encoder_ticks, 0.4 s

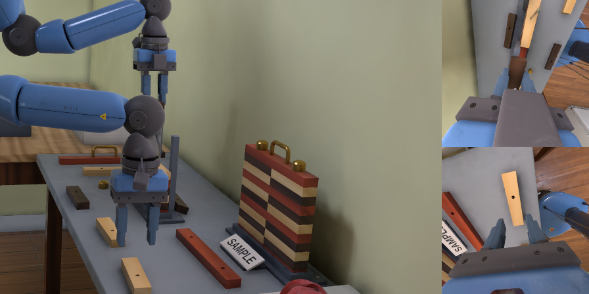R joints 29 1 89 0 -90 -116, 398 -395 74, 0 0 -100, -100 6 0, 44. L joints -20 24 90 1 -111 -69, 546 40 250, 4 -4 -100, -100 -1 -4, 29. Torso joints 831. Base. Camera 85 -1489 520, 38 90 -23, 93 -37 9
2382,2065,3058,2046,1024,731,44,1818,2319,3072,2063,786,1263,29,831,0,0,2048

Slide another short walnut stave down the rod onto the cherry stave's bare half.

2382,2065,3057,2046,1024,731,44,1809,2294,3105,2058,774,1277,0,831,0,0,2048
